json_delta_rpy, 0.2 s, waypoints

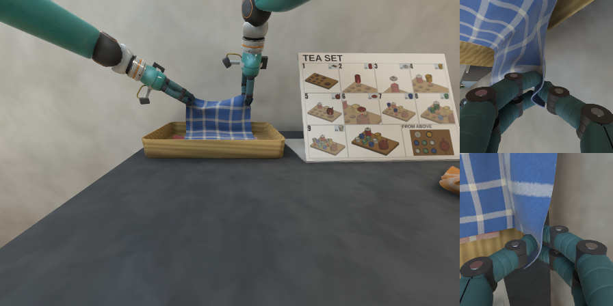R 756 -60 939, 44 1 -90, 90 0 44, 0, tips 0 -7 146, 12 4 147, -12 3 147. L 751 143 940, 48 -71 -52, 85 52 7, 0, tips 0 9 147, 12 -4 147, -12 -4 148. Base. Head 0 23. Camera 192 0 975, 92 0 -39, 0 -100 0

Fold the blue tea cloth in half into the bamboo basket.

{"right": {"position": {"x": -4.2, "y": -1.1, "z": -3.1}, "rotation": {"roll": -0.5, "pitch": 1.0, "yaw": 0.0}, "thumb": {"thumb_x": 0.0, "thumb_y": 12.6, "thumb_z": -6.1}, "index": {"index_x": 0.0, "index_y": -9.8, "index_z": -4.4}, "middle": {"middle_x": 0.0, "middle_y": -11.3, "middle_z": -5.2}}, "left": {"position": {"x": -4.3, "y": -0.1, "z": -4.1}, "rotation": {"roll": 2.0, "pitch": -1.4, "yaw": -3.5}, "thumb": {"thumb_x": 0.0, "thumb_y": -14.1, "thumb_z": -6.5}, "index": {"index_x": 0.0, "index_y": 10.0, "index_z": -4.7}, "middle": {"middle_x": 0.0, "middle_y": 11.2, "middle_z": -5.1}}, "base": {"forward": 0.0, "left": 0.2, "turn_left": 0.0}, "head": {"pan": 0.0, "tilt": 0.1}}
